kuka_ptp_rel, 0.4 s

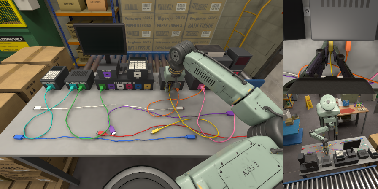R joints 72 94 -78 108 89 -88 36, 737 -151 49, 26 0 -96, 0 -100 0, 12. Torso joints 613. Base. Head 0 45. Camera 237 0 495, 71 0 -71, 0 -100 0

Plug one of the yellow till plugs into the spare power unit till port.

PTP_REL {A1 -0.20, A2 0.08, A3 -0.09, A4 -0.27, A5 0.12, A6 -0.20, A7 -0.05}
GRIP(27.4)
SET_base({forward -0.3, left 0.0, turn_left -0.01})
